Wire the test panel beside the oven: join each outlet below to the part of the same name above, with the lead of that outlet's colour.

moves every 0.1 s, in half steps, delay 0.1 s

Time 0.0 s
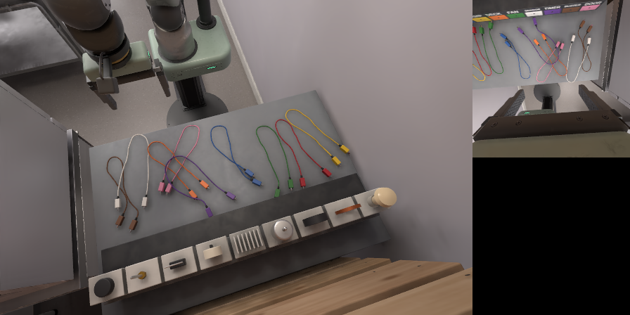C568 R443615331500600500404500471110e435560421

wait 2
Re512500502
Re520500501
Re520500501
Re520500501
hold
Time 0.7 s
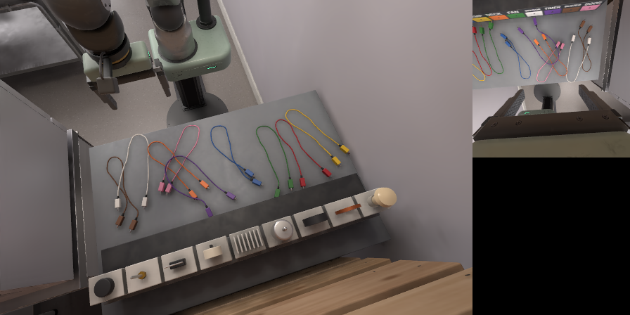C568 R443615331500600500404500471110e438560421

Re520502501
Re526502500
Re524502499
Re520502499
Re522502499
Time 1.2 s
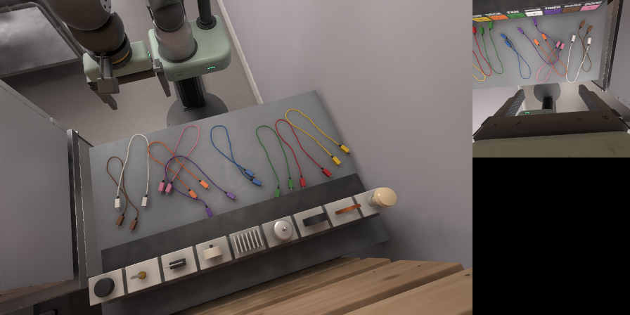C568 R443615331500600500404500471110e444560421

Re526504500
Re529506498
Re529506498
Re531506496
Re535508495
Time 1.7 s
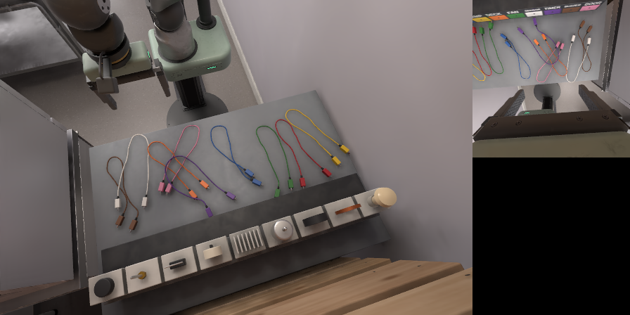C568 R443615331500600500404500471110e451562421

R503502506498500500460e529504506
R513508526488500496460e491484551
R522514545480500495460e437466592
R523516554479500493463
R525520550481500493500
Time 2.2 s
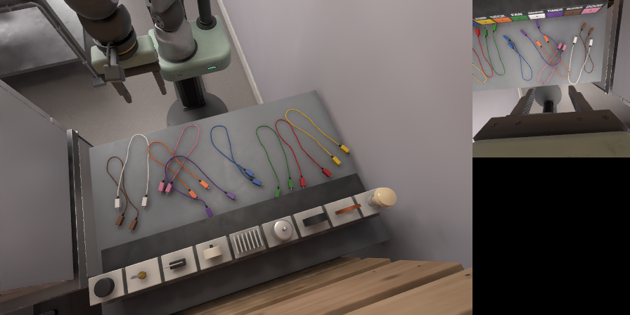C568 R446617337502600492404500471058e450559432

R525520550479500493500e342496565
R532522559473500490500
R538522574467500489500
R543524583465498489500
R543524583465498489500
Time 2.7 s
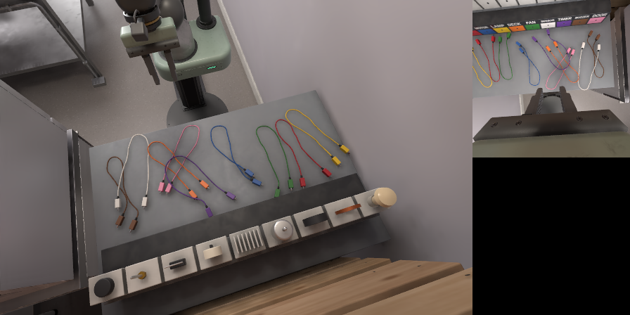C568 R454623353510594468404500471033e409559453

R535522569471500490500e439534564
R525518552479500493500e450530540
R516512528489500494500e472518516
hold
hold
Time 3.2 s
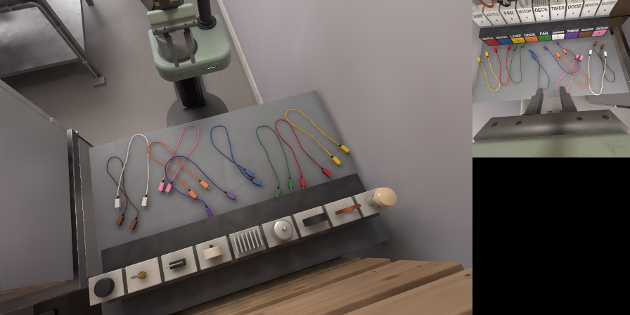C568 R463628369517583446405500470033e393567468

hold
hold
hold
R503498496500498502500
R505496493499498506500e518492498
R508494487499496508500e531486498
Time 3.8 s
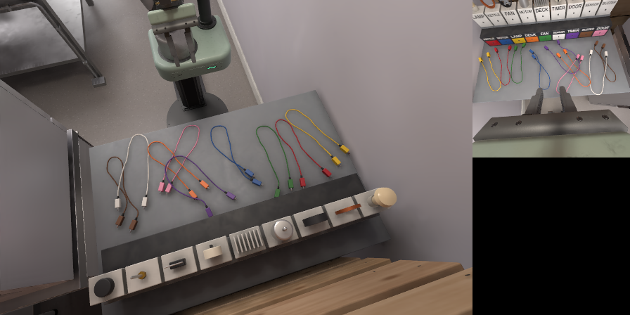C568 R463628369517583446405500470033e393567467

R513490482499494510500e539482495
R517490476498494512500e547478492
R522492473498494514500e556476487
R525494467498490514500e565476483
R528498459500488516500e572476476
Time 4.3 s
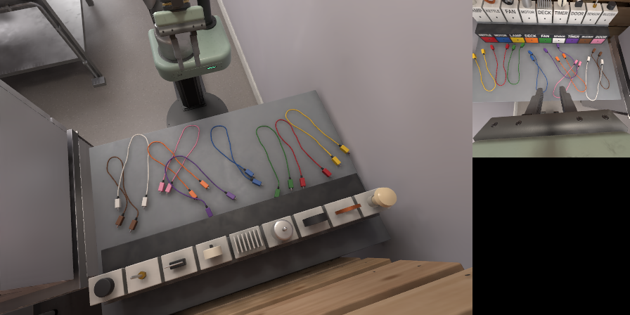C568 R467626363511583446407490465033e405562465

R533502454502488516500e577478466
R537510451502486516500e578482458
R538518445504484517500e580486448
R539528439506482517500e579490436
R539538435508482515500e575496425
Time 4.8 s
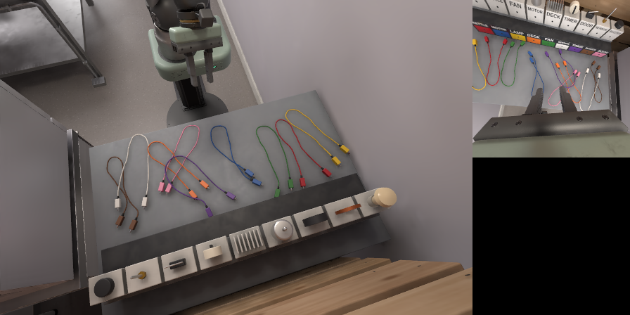C568 R476627350504586449415476453033e427556455

R539546433510482514500
R536556430511480510500
R532566430511478508500e551518406
R526570429514480504500e538524400
R522576428514482500500e528532397
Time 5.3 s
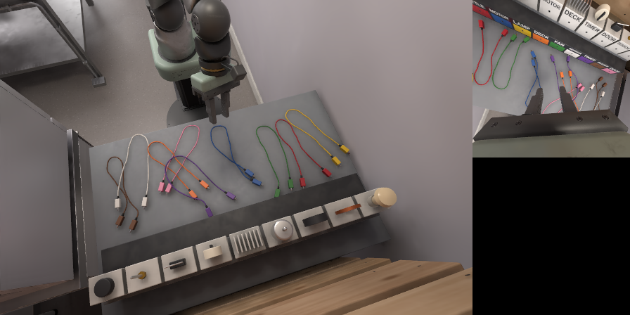C568 R486642332503591459429473435033e445558432

R519580434512482498500e519536402
R513580437513482496500e509540404
R508576441511484491500e500544409
R506574444510486489500e491546416
R501570450508488489500e484546423
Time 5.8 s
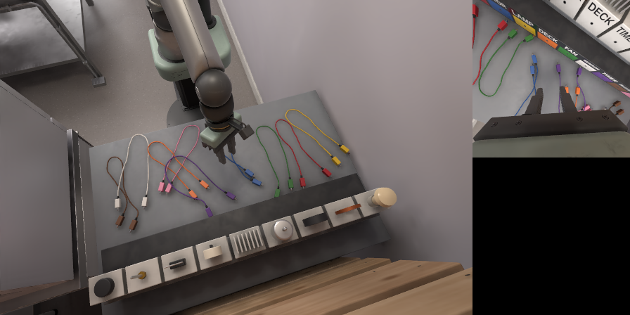C568 R491663313511595472440484421033e450569404

R498564455508490489500
R495556461506492489500
R495548465504494488500
R494540471504496488500
R495534477503496490500
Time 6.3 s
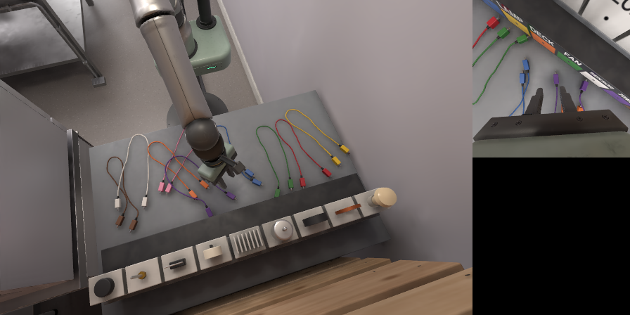C568 R490680301523595480447495415033e445581386

R496526483501498494500
R498516488501498496500
R499508494
R496502497
hold
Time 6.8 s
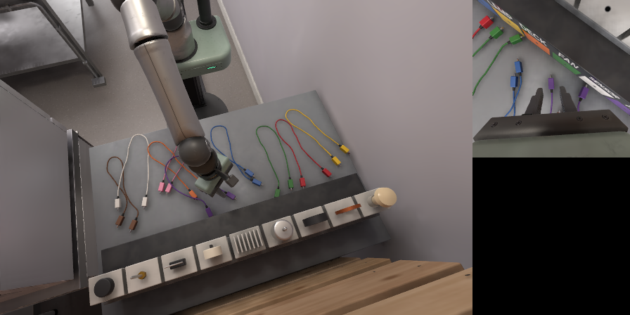C568 R489686297529594483449500414033e441587380

hold
R506522497495504491500
R511542493492506485500
R511546495494504487500
R509536495495502493500
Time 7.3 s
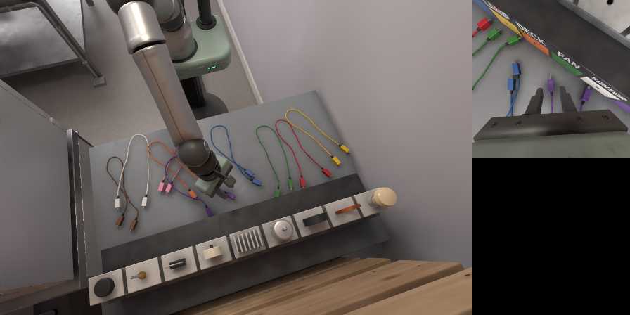C568 R490691296534592479447500415033e439588378

R508532497
R505530497498500498500
R502518498
hold
hold
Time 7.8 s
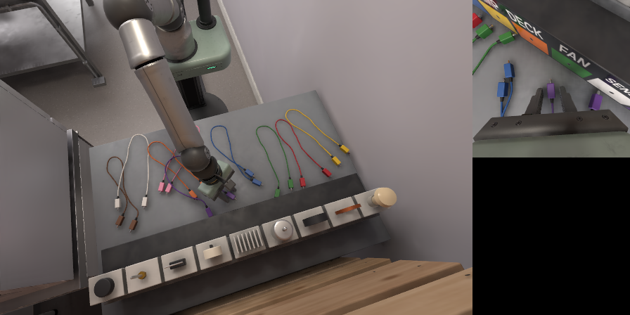C568 R492699295537590477446500416033e438593374

R500500500500500500467
R500500500
hold
hold
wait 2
R489474494500508500500
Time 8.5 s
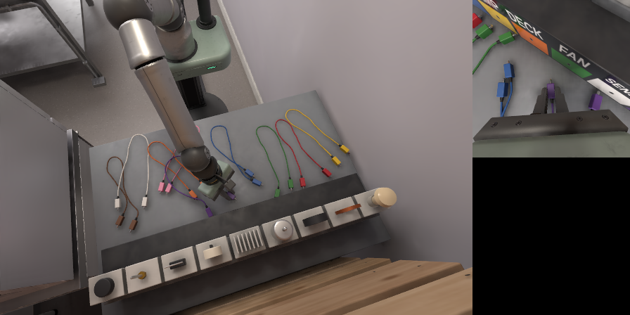C568 R492699295537590476446500416013e438593374

R477448491500516500500
R459442486500524500500
R444452480500530500500
R432468479500534500500
R426486478500534502500
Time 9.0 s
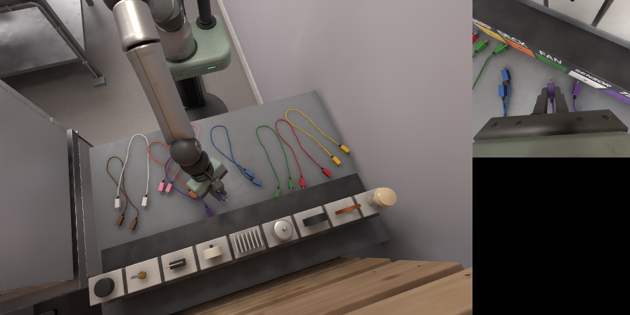C568 R484688292533590470432500426013e437586380

R422498477500536502500
R422502477500536500500
R422504477500536500500
R424506478500534500500
R437512473500530500500
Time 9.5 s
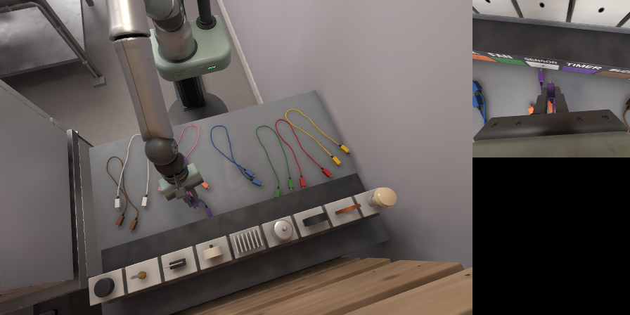C568 R462687286520590461411500454013e437583382

R452522469500524500500
R476530468500514500500
R494530473500506500500
R500520486
R503506496
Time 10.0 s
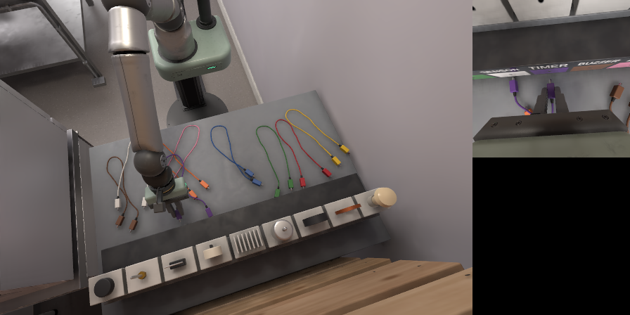C568 R452693278513590458404500471013e438589377

R502500500
hold
hold
R503500494
R506500489
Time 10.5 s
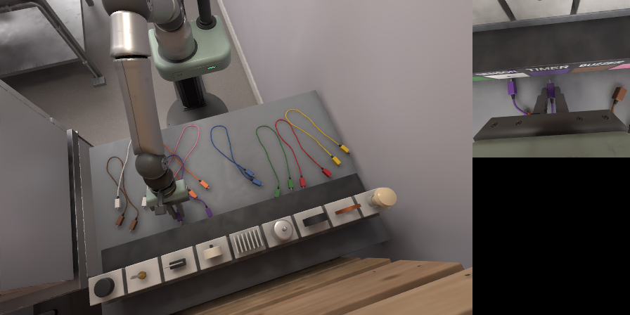C568 R452694277513590458404500471013e438590377

R506500487
R506498487
R504498484
R504500484
R504500484
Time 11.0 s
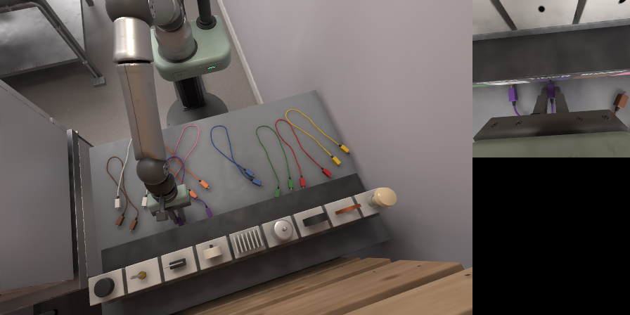C568 R453694274513590459404500471013e439592375

R506500483
R506500485
R506500487
hold
hold
R503500492
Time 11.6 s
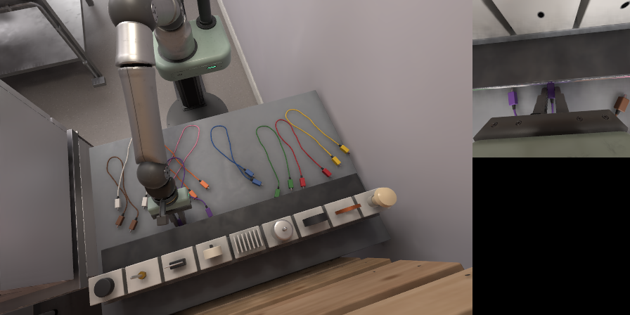C568 R454694272513591460404501471013e440594373

R502500498
hold
R502500498
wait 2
R500500500
R500500502
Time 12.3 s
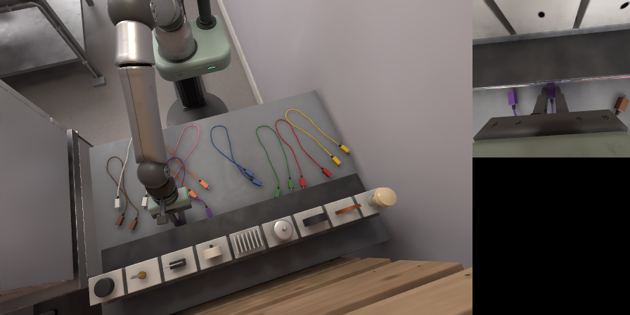C568 R454694272513590458404500471013e440594373

hold
R500500502500500500519
hold
R500498502
hold
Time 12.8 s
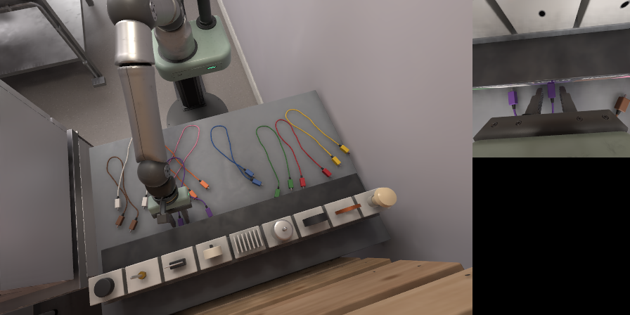C568 R454694272513590458404500471032e439593374

hold
hold
R498478512
R503456525
R532456533500496500500
R566474535500490500500
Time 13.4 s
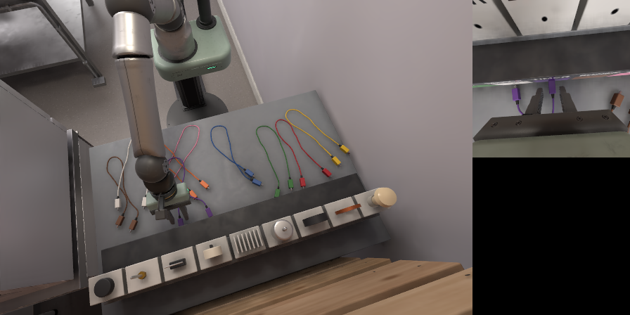C568 R454689275513590458404500471032e439589377

R590486536498488500500
R600492538498488500500
R606498539498486498500
R604496536498486498500
R604496536498488498500
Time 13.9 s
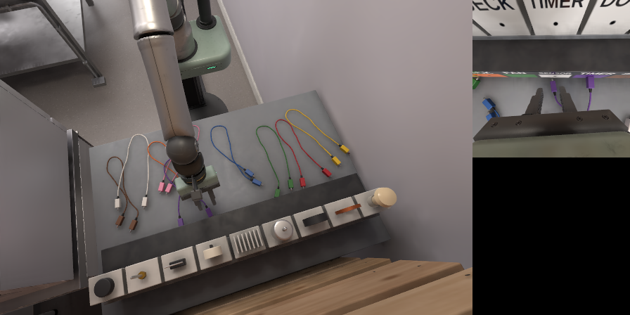C568 R478685285518589458408500460032e448583384

R608496539498488498500
R604496538498486500500
R602496536496486499500
R604496536496486497500
R604496538498486498500
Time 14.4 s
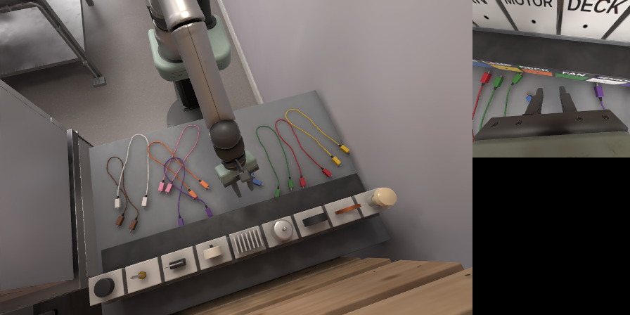C568 R504683295524588459413500450032e461582389

R604496536498488498500
R606496537498488498500
R604496536498486498500
R604496538498486500500
R606500539498486500500
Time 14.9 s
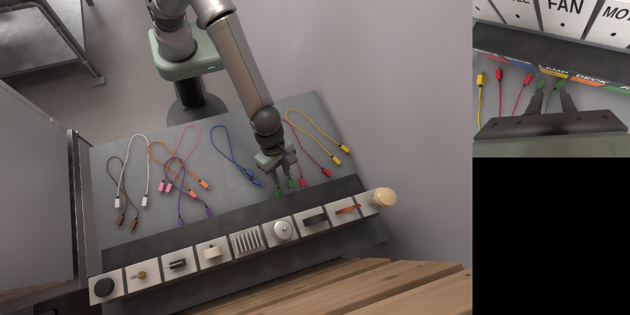C568 R536682306531586461421501439032e473585393

R606506539498488498500
R602512536496488497500
R598518536496486497500
R581518529498490498500
R558514520498494498500
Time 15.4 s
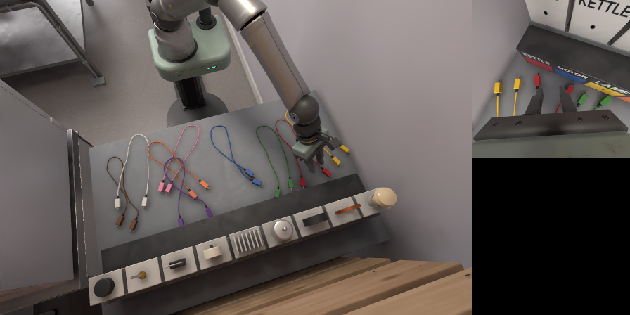C568 R564685316537585463430500429032e487592396

R531506510
R508502503500498500500
hold
hold
R507522493500508500500
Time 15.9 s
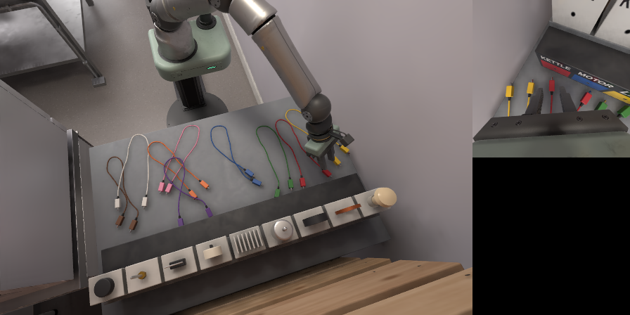C568 R572686319539585464432500427032e491596396

R512542487500516500500
R514546490500512500500
R507536491500508500500
R505530491
R505528495
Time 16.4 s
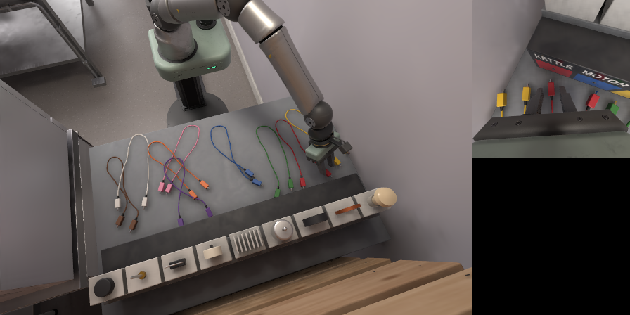C568 R574695317535585461426500433032e497602396

R501516496
hold
hold
R500498500500500500468
hold
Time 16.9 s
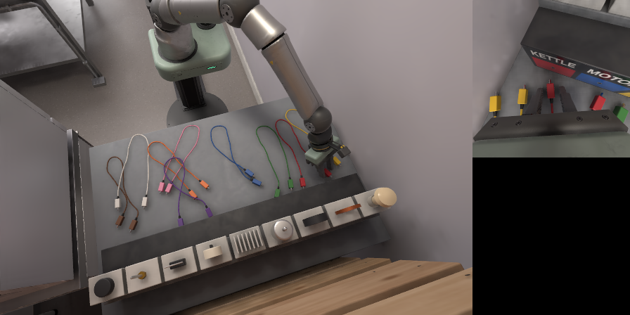C568 R575699316535585461425500434032e499605395

hold
hold
hold
hold
R501482504500510500500
R501464506500522500500
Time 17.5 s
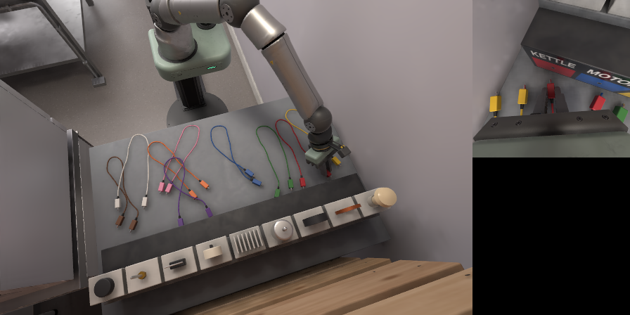C568 R575699316534585460424500434013e499605395

R505468509500530500500
R505484505500534500500
R508494503500536500500
R506498499498534500500
R507504493498526502500
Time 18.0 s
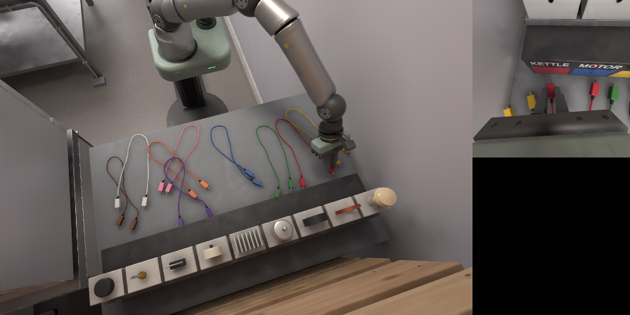C568 R576693317522585452408501460013e507606406

R507506491500518500500
R505504493500510500500
hold
hold
hold
